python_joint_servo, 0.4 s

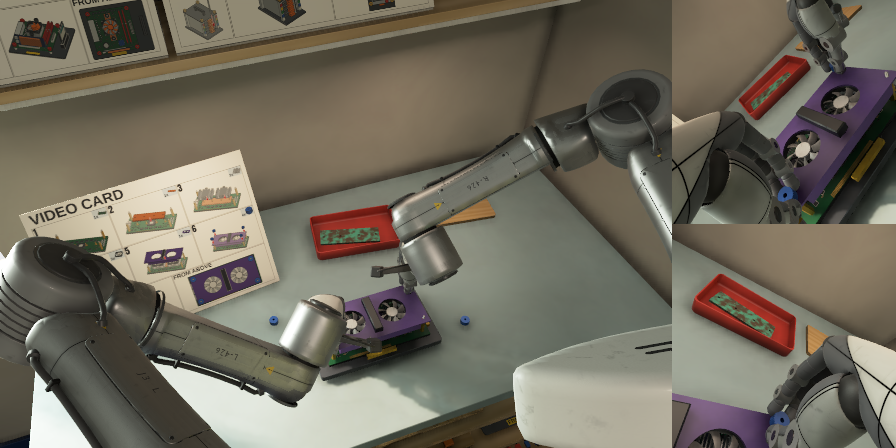R joints 100 38 -110 102 -120 67 -62, 604 -85 904, 0 1 -100, 94 -34 0, 8, tips 17 38 133, 25 61 135, 7 63 135, -11 45 63. L joints 96 52 -126 133 17 -54 116, 525 96 903, 0 1 -100, -94 34 1, 8, tips 17 -40 133, 25 -63 134, 7 -64 134, -11 -45 63. Torso joints 730. Base. Camera 33 223 1734, 67 -19 -72, -31 -95 -3
right.servo_j([1.752, 0.657, -1.915, 1.787, -2.098, 1.167, -1.080])
right.gripper.move(0.008)
right.move_thumb(0.017, 0.038, 0.133)
right.move_index(0.025, 0.061, 0.135)
right.move_middle(0.007, 0.063, 0.135)
right.move_ring(-0.011, 0.045, 0.063)
left.servo_j([1.667, 0.912, -2.203, 2.324, 0.297, -0.940, 2.021])
left.gripper.move(0.008)
left.move_thumb(0.017, -0.040, 0.133)
left.move_index(0.025, -0.063, 0.134)
left.move_middle(0.007, -0.064, 0.134)
left.move_ring(-0.011, -0.045, 0.063)
torso.move(0.730)
base.move(0.000, 0.000, 0.000)

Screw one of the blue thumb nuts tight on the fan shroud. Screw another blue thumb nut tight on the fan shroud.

right.servo_j([1.671, 0.476, -1.821, 1.408, -1.692, 1.610, -0.574])
right.gripper.move(0.000)
right.move_thumb(0.017, 0.045, 0.131)
right.move_index(0.025, 0.058, 0.134)
right.move_middle(0.007, 0.059, 0.133)
right.move_ring(-0.011, 0.046, 0.060)
left.servo_j([1.738, 0.974, -2.319, 2.034, 0.062, 0.008, 1.404])
left.gripper.move(0.000)
left.move_thumb(0.018, -0.062, 0.123)
left.move_index(0.023, -0.053, 0.131)
left.move_middle(0.006, -0.053, 0.129)
left.move_ring(-0.011, -0.045, 0.061)
